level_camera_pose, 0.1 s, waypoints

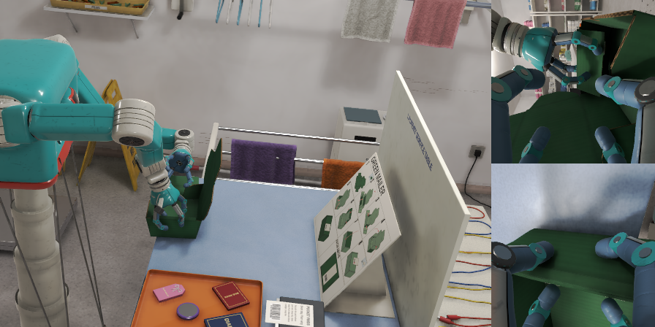R -120 1036 1469, 33 94 5, -67 19 72, 65, tips 0 -31 122, 34 0 121, 0 47 118, -26 0 120. L -131 992 1644, -2 8 -100, -70 71 7, 61, tips 0 34 122, 41 0 123, 0 -40 123, -39 0 123. Base. Camera 1087, 4 49 87, 100 -9 0
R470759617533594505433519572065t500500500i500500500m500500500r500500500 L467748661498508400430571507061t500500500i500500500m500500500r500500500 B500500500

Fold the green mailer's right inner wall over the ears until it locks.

R471760617531595505433518572045t500518492i470500488m500460493r521500491 L468748661498508400431572507075t500510502i503500500m500497500r497500500
